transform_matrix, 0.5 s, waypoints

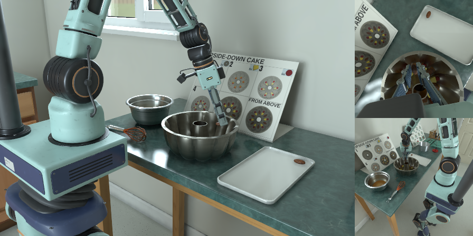R 470 -138 110, 24 -25 -94, -72 -70 1, 18. Base. Camera -386 -697 473, 71 62 -34, 66 -75 0
matrix: 0.657 -0.716 0.236 0.470 -0.671 -0.698 -0.251 -0.138 0.345 0.007 -0.939 0.110; gripper: 0.018
base: 0.000 0.000 0.000

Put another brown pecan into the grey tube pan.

matrix: 0.657 -0.716 0.236 0.471 -0.671 -0.698 -0.251 -0.138 0.344 0.007 -0.939 0.041; gripper: 0.016
